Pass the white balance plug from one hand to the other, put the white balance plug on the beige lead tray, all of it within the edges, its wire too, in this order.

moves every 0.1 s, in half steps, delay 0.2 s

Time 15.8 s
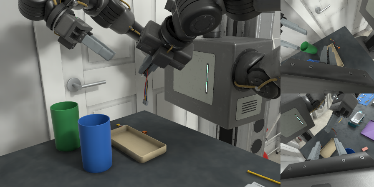C518 R482523405578562495500492400045e472495475 L501535404455566561587548512003e597490343

R487482501e498510496 L472586501490474487500
R494492501 L482578503495484493500
L488564503
L493550505
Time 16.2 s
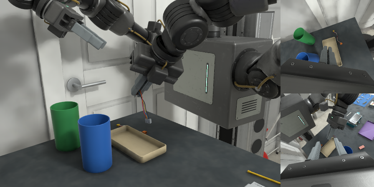C518 R477517405578562494499492400045e471497474 L495552403453577543588537529003e584484347

L495544509
L492540512
L489540515
L487538516
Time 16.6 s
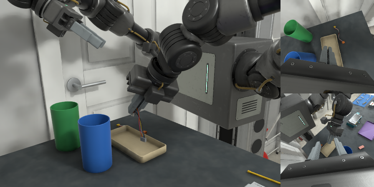C518 R477517405579562494499492400045e471497474 L493562404453577542588537530003e578487346

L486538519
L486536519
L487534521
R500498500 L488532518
